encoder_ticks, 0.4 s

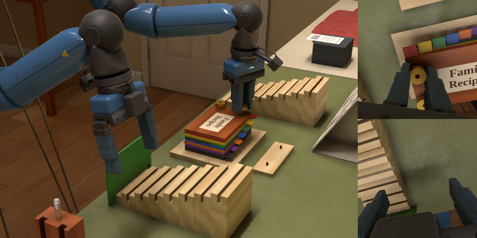R joints 3 -1 124 -5 -110 18, 449 -251 994, 22 -10 -97, -39 -92 0, 94. L joints -5 29 69 0 -98 144, 603 172 913, 0 0 -100, -65 -76 0, 24. Torso joints 768. Base. Camera 711 -1056 1476, -19 88 -44, 98 21 -1
2077,2041,3454,1989,800,2256,94,1994,2374,2833,2050,935,3689,24,768,0,0,2048

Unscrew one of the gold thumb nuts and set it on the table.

2077,2041,3454,1989,800,2256,94,1993,2369,2847,2048,930,3957,14,768,0,0,2048
